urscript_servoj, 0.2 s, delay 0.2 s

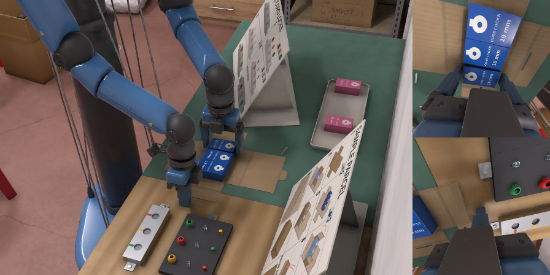R joints -28 19 52 -6 -71 -8, 486 -29 13, 6 -8 -99, 60 -79 10, 0. L joints -10 -7 88 0 -81 -42, 375 161 28, 0 0 -100, -79 -61 0, 88. Torso joints 837. Base. Camera 1336 -427 1012, -67 37 -65, 53 84 -6
servoj([-0.4813, 0.3327, 0.9150, -0.1057, -1.2322, -0.1329]) # right
rq_move(255) # right
servoj([-0.1797, -0.1224, 1.5388, 0.0027, -1.4166, -0.7304]) # left
rq_move(17) # left
set_torso([0.837])
set_base([0.000, 0.000, 0.0000])

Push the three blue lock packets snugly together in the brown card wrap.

servoj([-0.4819, 0.3353, 0.9043, -0.1068, -1.2228, -0.1304]) # right
rq_move(254) # right
servoj([-0.2614, -0.0328, 1.4493, 0.0019, -1.4154, -0.6729]) # left
set_base([0.000, 0.000, -0.0001])
